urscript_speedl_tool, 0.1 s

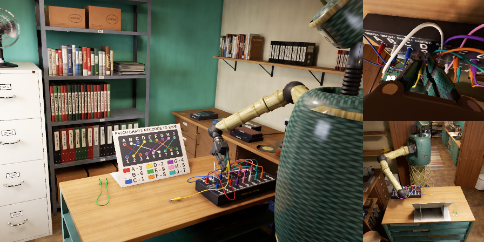R 273 648 1498, 21 64 -74, 96 1 29, 12. Camera 1575, 1 26 97, 100 -5 0

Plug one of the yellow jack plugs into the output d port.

speedl(in_tool([-0.011, 0.001, 0.010, 0.00, 0.00, 0.00]), a=5)
rq_move(255)
